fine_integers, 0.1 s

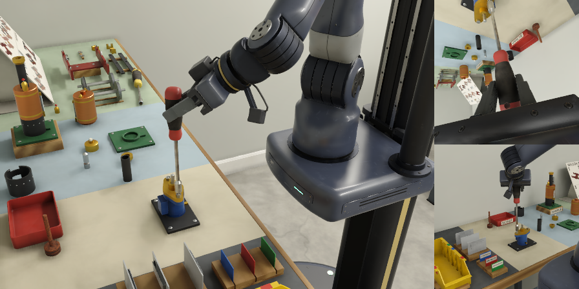R 429 34 1130, 59 -52 -62, 64 77 -4, 33. Base. Camera 667 758 1519, -35 -78 -52, -91 40 0
42901,3390,113041,7522,21446,-4164,3322,0,0,0

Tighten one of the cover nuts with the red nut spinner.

42939,3444,112876,7517,21444,-4151,0,-11,-1,0
